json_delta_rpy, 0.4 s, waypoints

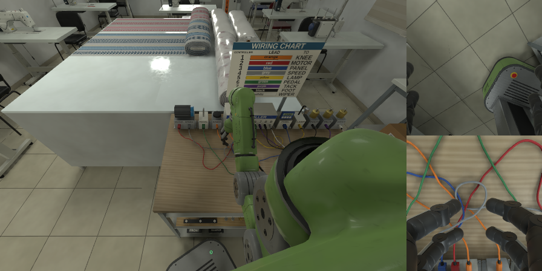R 440 -392 121, 1 1 -100, 51 86 1, 26, tips 19 -21 146, 18 21 147, -18 21 147, -18 -21 147. L 299 499 26, 0 0 -100, 38 -93 0, 126, tips 18 74 147, 18 -74 147, -18 -74 147, -18 74 147. Base. Head -30 50. Camera 99 -38 721, 56 -32 -76, -50 -87 0

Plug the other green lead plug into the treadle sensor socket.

{"right": {"position": {"x": -21.9, "y": -7.8, "z": 3.7}, "rotation": {"roll": 0.0, "pitch": 0.7, "yaw": 0.0}, "grip": 0.21, "thumb": {"thumb_x": 0.0, "thumb_y": 0.4, "thumb_z": 0.7}, "index": {"index_x": 0.0, "index_y": 0.3, "index_z": 0.1}, "middle": {"middle_x": 0.0, "middle_y": -0.1, "middle_z": 0.0}, "ring": {"ring_x": 0.0, "ring_y": 0.4, "ring_z": 0.1}}, "left": {"position": {"x": 0.3, "y": -0.1, "z": 0.0}}}
